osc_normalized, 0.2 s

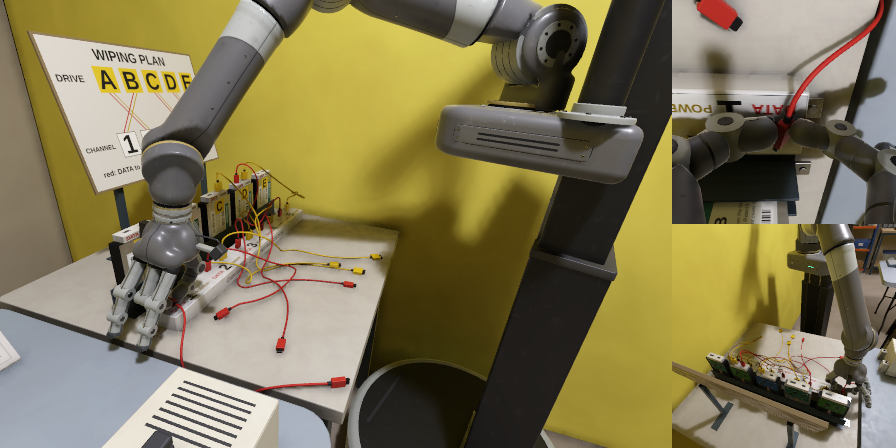R 483 500 47, 8 8 -99, -33 94 5, 8, tips 0 -17 157, 30 98 176, 0 14 160, -30 95 176. Base. Camera -53 755 454, 52 -76 -39, -80 -59 8

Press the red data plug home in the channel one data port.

[-0.011, -0.002, -0.013, -0.008, 0.021, 0.177, 1.00, 0.000, 0.000, 0.000, 0.000, 0.000, 0.000, 0.000, 0.000, 0.000, 0.000, 0.000, 0.000, 0.000, 0.000, 0.000]
